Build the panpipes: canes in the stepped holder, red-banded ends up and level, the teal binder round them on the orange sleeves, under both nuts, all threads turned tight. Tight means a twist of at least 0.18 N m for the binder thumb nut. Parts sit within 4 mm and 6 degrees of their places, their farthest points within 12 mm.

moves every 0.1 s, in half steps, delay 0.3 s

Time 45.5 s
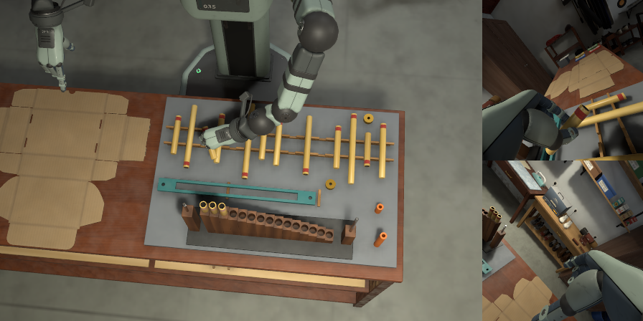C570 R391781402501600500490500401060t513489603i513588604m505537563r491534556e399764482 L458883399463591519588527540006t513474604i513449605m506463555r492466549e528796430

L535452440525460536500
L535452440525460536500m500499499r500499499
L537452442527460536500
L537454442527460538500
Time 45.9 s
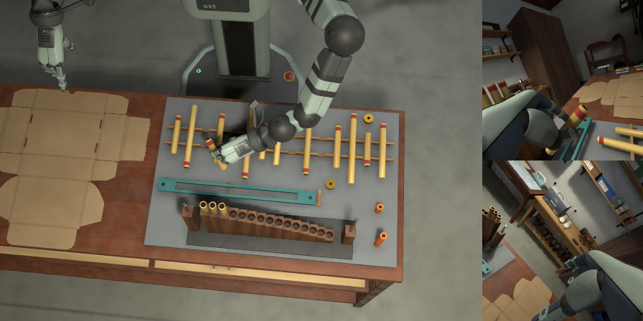C570 R391781402501600500490500401060t513489603i513588604m505537563r491534556e399764482 L465872385435574519561536570006t513474604i513449605m506463553r492465547e544801430

L537456442524462540500
L537456442524464540500
L536458444526464540500
L534460446526464542500
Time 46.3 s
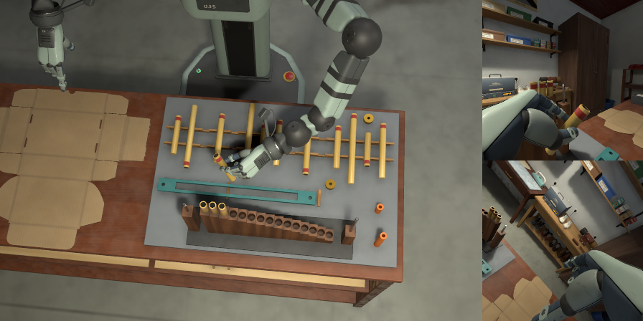C570 R391781402501600500490500401060t513489603i513588604m505537563r491534556e399764482 L472861371413548508526532591006t513474604i513449605m506462553r492464547e554807431

L531466449526466542500
L524472452524470542500
L511482455518478532500
L498494459510486519500
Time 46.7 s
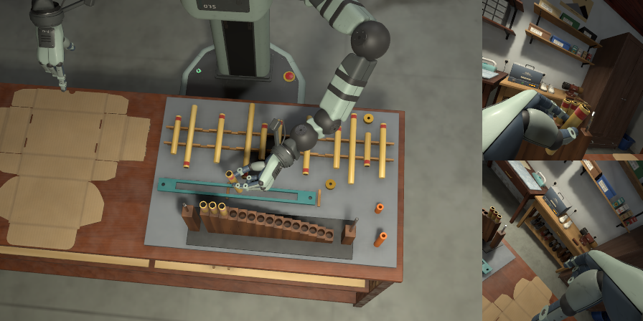C570 R391781402501600500490500401060t513489603i513588604m505537563r491534556e399764482 L479851358402519489492516598006t513474604i513449605m506462552r492464547e560812432

L487502463504492509500
L484506468
L489504483
L496500497
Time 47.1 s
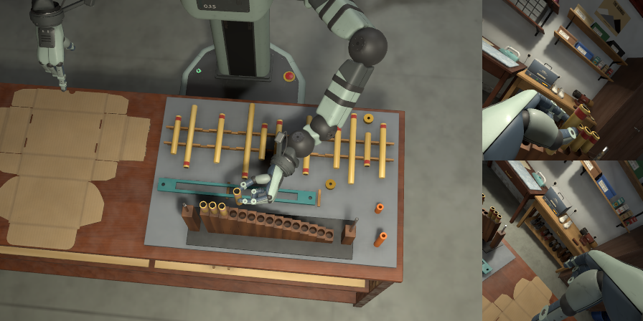C570 R391781402501600500490500401060t513489603i513588604m505537563r491534556e399764482 L481848347403501476476501597006t513474604i513449605m506462552r492464547e559816431

hold
hold
L496500497
L491504492
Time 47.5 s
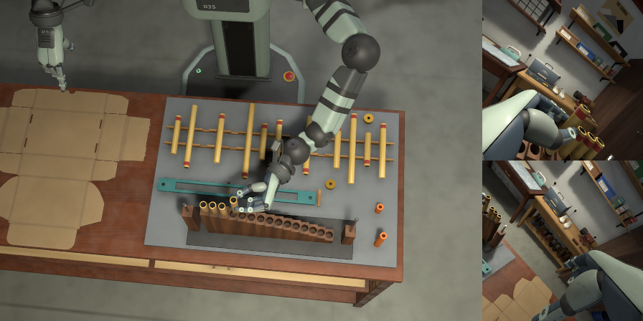C570 R391781402501600500490500401060t513489603i513588604m505537563r491534556e399764482 L479849343403500476476501597006t513474604i513449605m506462552r492464547e555818428

L491504494
L493502496
L496504501
L499508504
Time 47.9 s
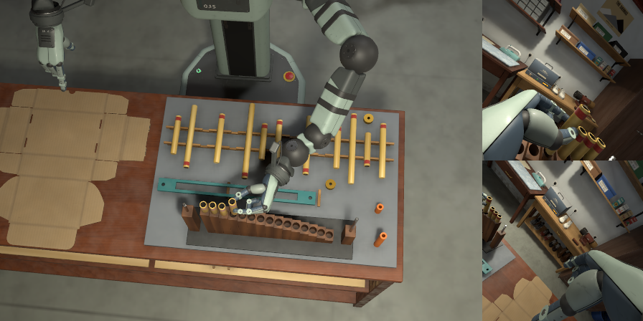C570 R391781402501600500490500401060t513489603i513588604m505537563r491534556e399764482 L478850342403500475476501597006t513474604i513449605m506462552r492464547e554819427

L502510502
L502512502
hold
L500502502
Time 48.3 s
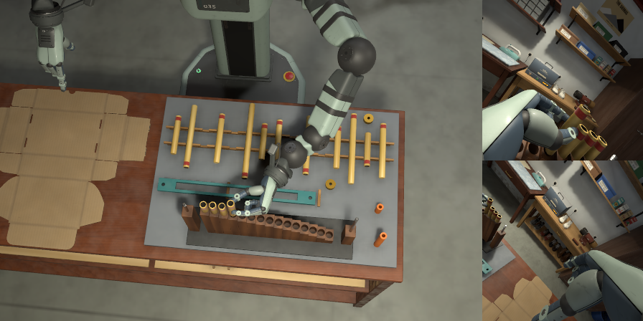C570 R391781402501600500490500401060t513489603i513588604m505537563r491534556e399764482 L478851342403500476476501597006t513474604i513449605m506462552r492464547e553820427

L500498502
hold
L500500502
L500510502
L500520502
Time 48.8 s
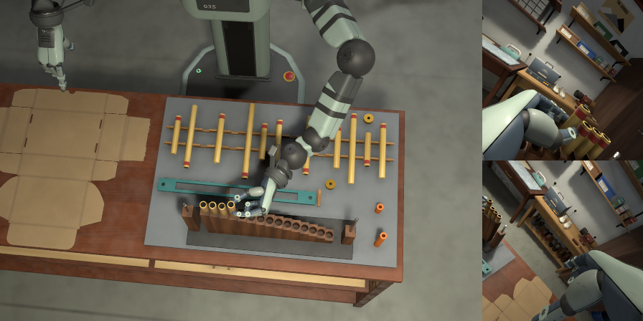C570 R391781402501600500490500401060t513489603i513588604m505537563r491534556e399764482 L478853342403500475475501597006t513474604i513449605m506462552r492464547e552821426

L500522502
L499520504t500493498i501507498
L499512504t500498499i500502499
Lt500501500i500499500
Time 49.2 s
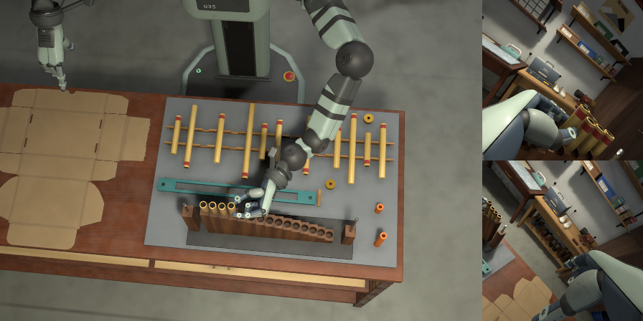C570 R391781402501600500490500401060t513489603i513588604m505537563r491534556e399764482 L478856342403500475475501597006t513474604i513449605m506462552r492464547e552823426

hold
Lt500501500i500499500
Lt500501500
Lt501503500i500497500
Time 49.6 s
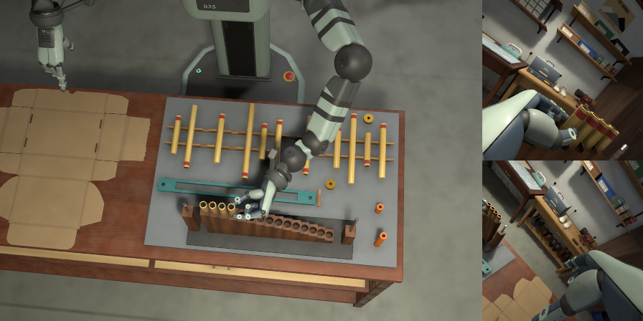C570 R391781402501600500490500401060t513489603i513588604m505537563r491534556e399764482 L478858342403500475475501597008t513475604i513448605m506462552r492464547e551825425

Lt500505500i500494500m500501502r500501502
Lt500504500i500495500m500500504r500501504
Lt500502500m500501507r500501504
L504498503m500501506r500501505
L521496507t500502500i500498500m500501505r500501505
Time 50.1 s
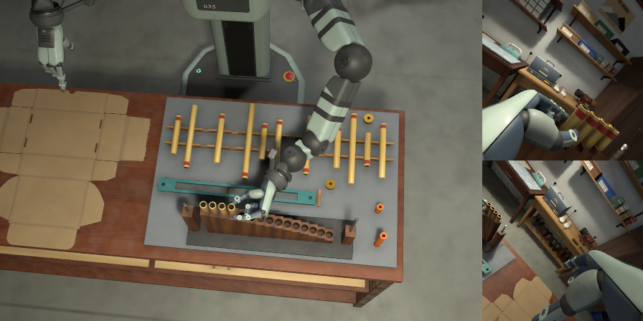C570 R391781402501600500490500401060t513489603i513588604m505537563r491534556e399764482 L478858342403500475475501597012t513478604i513445605m506462553r492464547e551825425

L542496513502500498500m500500502
L557498518510498492500m500500502
L567504522520494484500r500500501
L582514528532488474500
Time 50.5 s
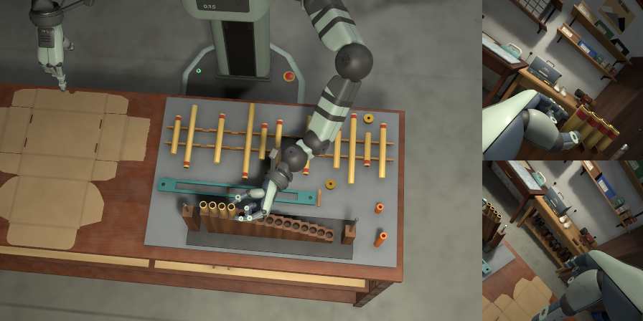C570 R391781402501600500490500401060t513489603i513588604m505537563r491534556e399764482 L479858342403500476476501597016t513481604i513441605m506463560r492466553e552825426

L595524534540484467500
L599532543542480464500e543436556
L598538547542476464500
L597542553542474464500
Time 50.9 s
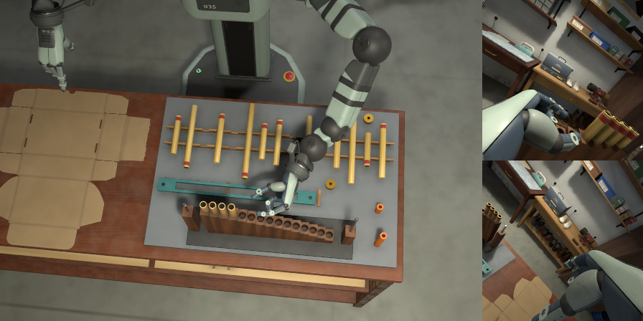C570 R391781402501600500490500401060t513489603i513588604m505537563r491534556e399764482 L494860346405516472470489595018t513482604i513440605m506464562r492466555e563815433

L596542557543472462500
L595538561541472462500
L593536565539472461500
L592536566537470461500
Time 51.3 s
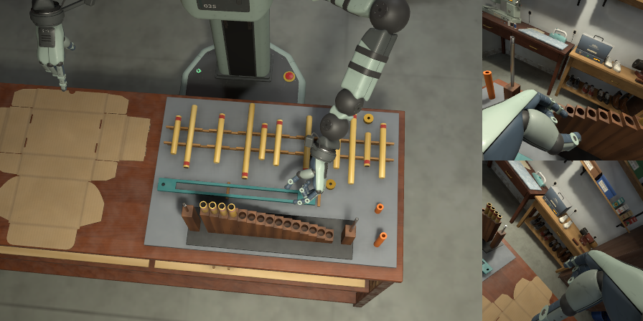C570 R391781402501600500490500401060t513489603i513588604m505537563r491534556e399764482 L517870356419549467449471581018t513482604i513440605m506464562r492466555e571801445

L592536568537468461500
L587534572537468461500
L585532571535468460500
L581532570535468458500
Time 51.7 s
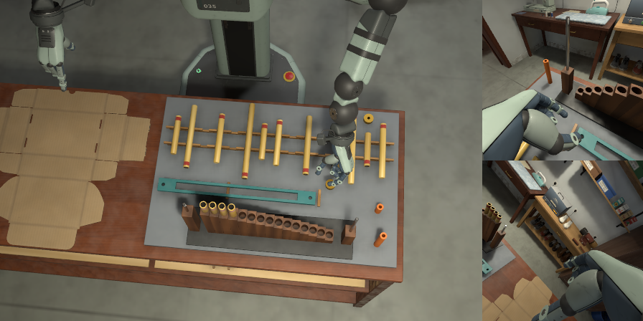C570 R391781402501600500490500401060t513489603i513588604m505537563r491534556e399764482 L538879371444578471425468558018t513482604i513440605m506464562r492466555e567791450

L573532569533468460500
L561532560528470463500
L547536547523476468500
L525540528514486481500
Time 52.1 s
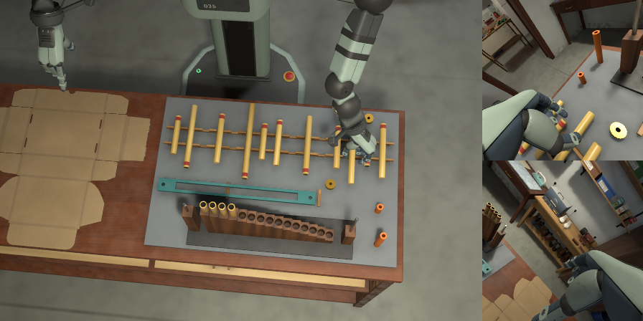C570 R391781402501600500490500401060t513489603i513588604m505537563r491534556e399764482 L559887387476596485406481530018t513482604i513440605m506463562r492466555e557786446

L508540510
L502526502500500498500
hold
hold
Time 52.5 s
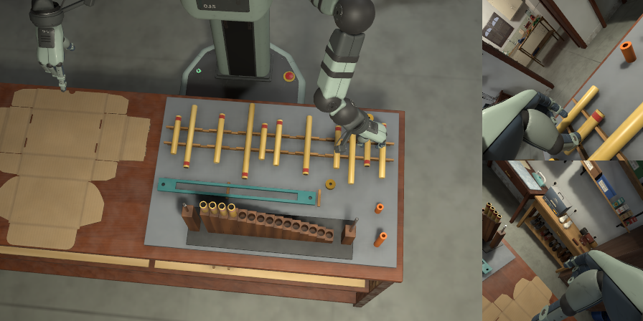C570 R391781402501600500490500401060t513489603i513588604m505537563r491534556e399764482 L570895397500600499401500510018t513482604i513440605m506463562r492466555e548792437

hold
hold
hold
hold
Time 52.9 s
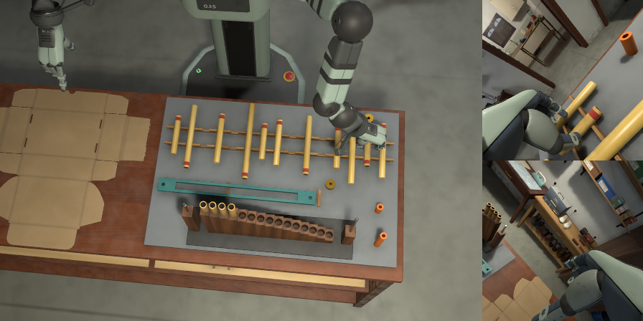C570 R391781402501600500490500401060t513489603i513588604m505537563r491534556e399764482 L570899397500600500401500510018t513482604i513440605m506463562r492466555e547794435

L498500502
hold
hold
hold
L500512502
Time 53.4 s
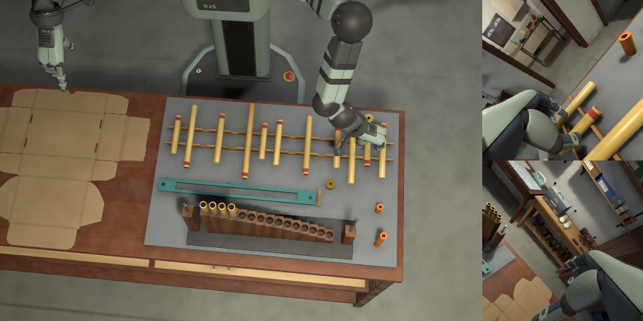C570 R391781402501600500490500401060t513489603i513588604m505537563r491534556e399764482 L570899397500600500401500510018t513482604i513440605m506463562r492466555e547794435

L500526502
L498530502
L497526504502500500500t500499500i500502500
L499514504t500496500i500505500
Li500506500
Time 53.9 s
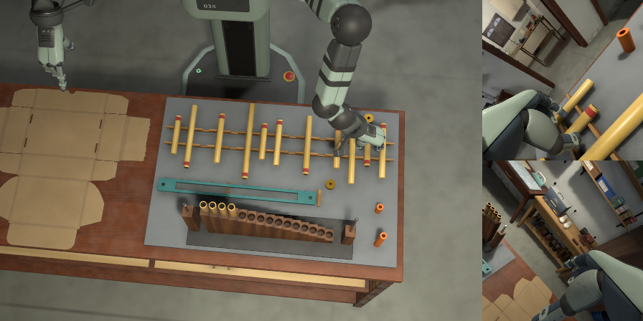C570 R391781402501600500490500401060t513489603i513588604m505537563r491534556e399764482 L570902397500600500401500510018t513482604i513440605m506463562r492466555e547797433

Lt500496500i500506500
Lt500497500i500506500
Lt500497500i500506500
Lt500497500i501506500
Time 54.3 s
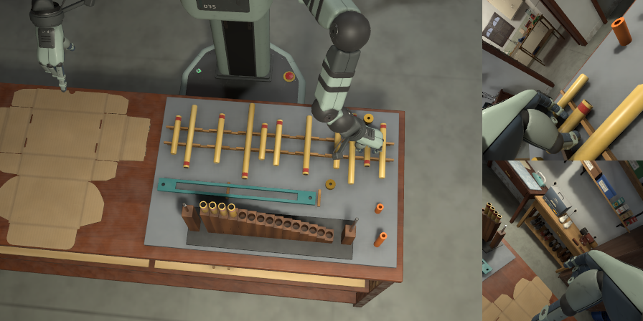C570 R391781402501600500490500401060t513489603i513588604m505537563r491534556e399764482 L570905397500600501401500510013t513479604i513444606m506463562r492466555e546799432

Lt500497500i500501499
Lt500499500i501505499
Lt500495498i501509497m500500499r500500499
L498496502t501492497i502512496m500500497r500500497
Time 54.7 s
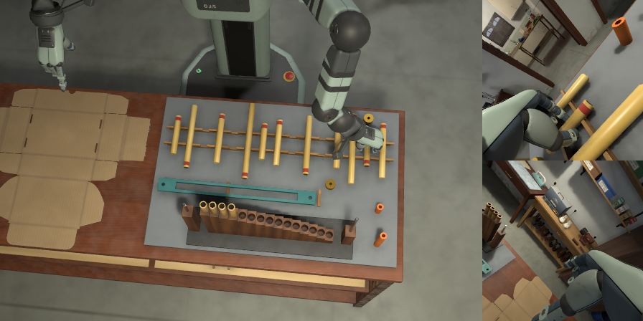C570 R391781402501600500490500401060t513489603i513588604m505537563r491534556e399764482 L570905397500600501401500510008t513476604i513449606m506463562r492466555e547799432

L498480502
L496462499498500502500t501492498m500500497
L485454493491506506500m500500497r500500498
L473454484483514513500t499498500i500503499r500500498
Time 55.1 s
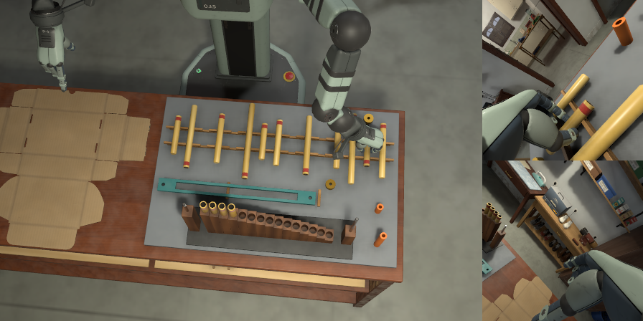C570 R391781402501600500490500401060t513489603i513588604m505537563r491534556e399764482 L570905397500600501401500510006t513475604i513450606m506463560r492466553e547799432

L456452468475520521500t499499500i500501500m500500497r500500498
L440452457468526526500t499505502i499493503m499500505r500500504
L427452450463528529500t499502502i499497503r500500505
L419452448461528531500t500500502i500499502
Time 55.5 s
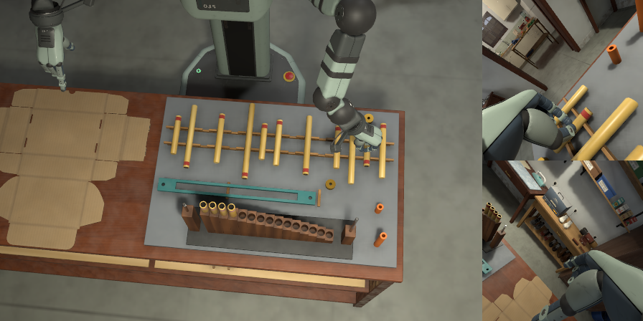C570 R391781402501600500490500401060t513489603i513588604m505537563r491534556e399764482 L565895394493599492402494518000t513470602i515459603m506463557r492466551e549792437

L415450447458528532500t500496501i500504500m500500502
L424456453464524527500t500494500e541512521
L458474475481512514500t500494500
L489492494t500494500
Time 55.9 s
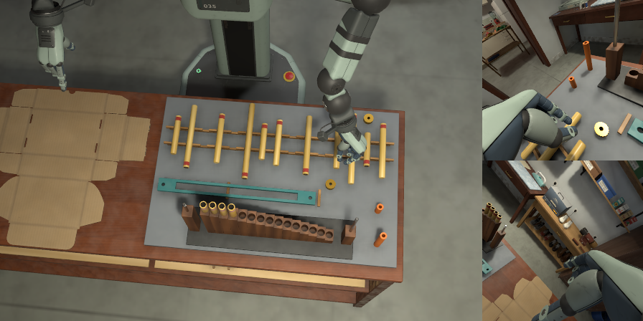C570 R391781402501600500490500401060t513489603i513588604m505537563r491534556e399764482 L548885382467589469411482541000t513472605i514455606m505463562r492466555e557786447

Lt500495498i501505498
Lt500495498m500500498r500500498
L500498502
Lt501495498i501505498m500500497r500500498
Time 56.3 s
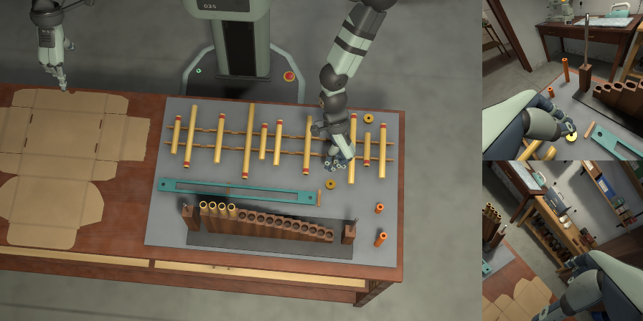C570 R391781402501600500490500401060t513489603i513588604m505537563r491534556e399764482 L540880376456581461416479551000t513467605i514457606m505464562r492466555e563787450

L507502508503498496500t500498499i500502499m500500499
L519506514509494494500t500506500i499493501m500500501r500500501
L534514524517490487500t500514500i498483501m500500503r500500502
L546518532522486482500t500515500i498482500
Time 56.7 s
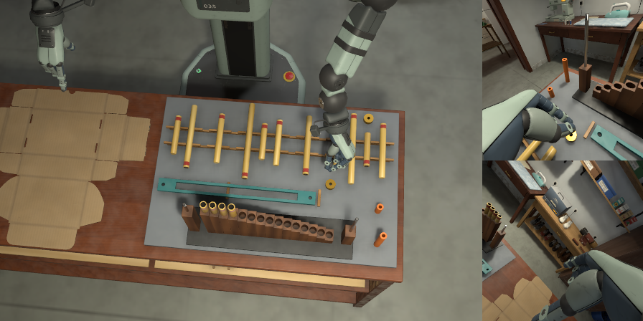C570 R391781402501600500490500401060t513489603i513588604m505537563r491534556e399764482 L540880376457581461416479550000t512466604i514458605m505464560r492466553e563787450

L559524541529480478500i499488500
L567528549534476474500t500505500
L569530551536474473500
L567528551534474473500
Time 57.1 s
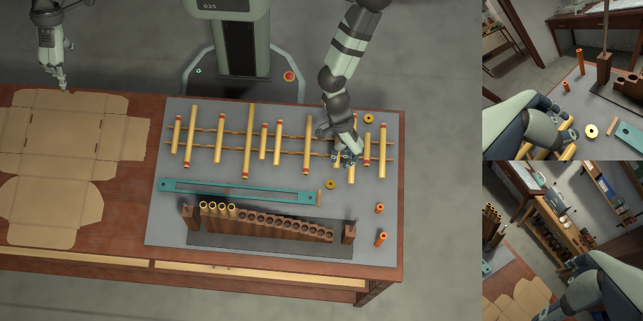C570 R391781402501600500490500401060t513489603i513588604m505537563r491534556e399764482 L549884382469590470410482540013t512479604i512442606m505464562r492466555e559786449

L554530544530476474500
L540534535525480479500
L524536521515488487500
L509534508
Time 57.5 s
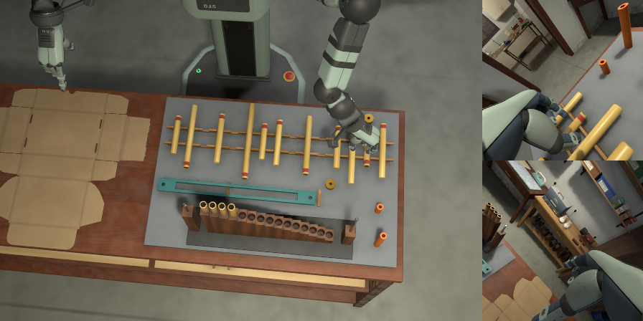C570 R391781402501600500490500401060t513489603i513588604m505537563r491534556e399764482 L564891393492599492402494518018t512482604i512440606m505464563r492466555e551787442

L502524502
L500508502500500500500
hold
hold
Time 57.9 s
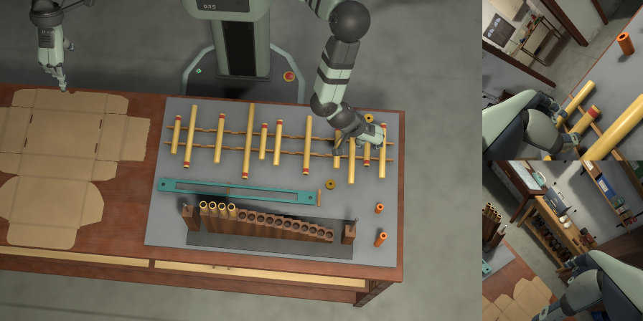C570 R391781402501600500490500401060t513489603i513588604m505537563r491534556e399764482 L569899397500600501401500510018t512482604i512440606m505464563r492466555e546794435

L500512502
L502526500
L504530501
L504526503t500498500i500504500
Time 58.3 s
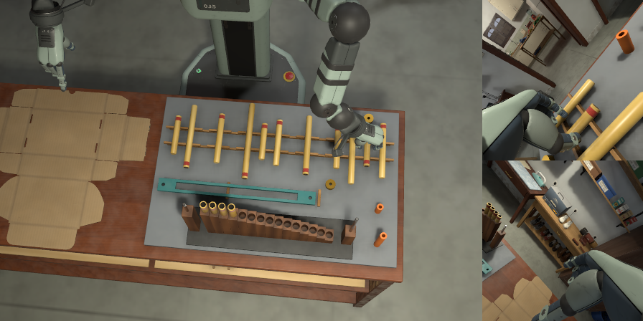C570 R391781402501600500490500401060t513489603i513588604m505537563r491534556e399764482 L569899397500600501401500510018t512482604i512440606m505464563r492466555e546795434

L501516504498502502500t500494500i500507500
hold
L499498504500500500500t500495500i500507500
Lt500496500i501507500
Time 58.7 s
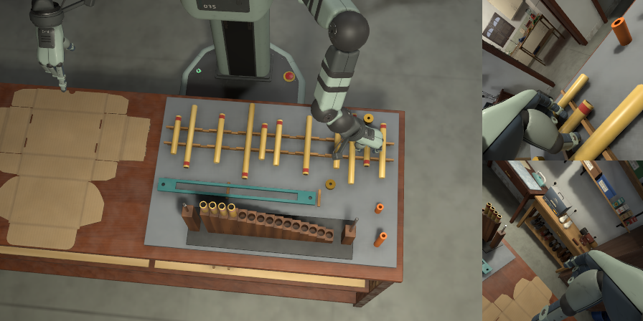C570 R391781402501600500490500401060t513489603i513588604m505537563r491534556e399764482 L570906397500600501401500510016t512481605i513441606m505464562r492466555e546799431

Lt500496500i501507500
Lt500498500i500502499
Lt500496499i501508498m500500499
Lt501492498i502512496m500500497r500500498
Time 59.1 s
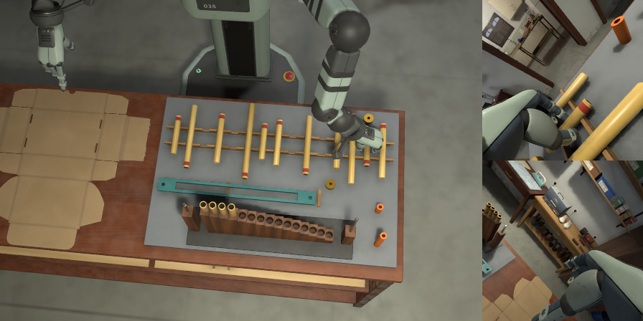C570 R391781402501600500490500401060t513489603i513588604m505537563r491534556e399764482 L570906398500600501401500511007t512476605i513448607m505464562r492466555e546799431

Lt501491497i502513496
L498496502m500500497r500500497
L498480500m500500497
L496460499498502502500r500500498
L487452493492506507500i502511496m500500497r500500498
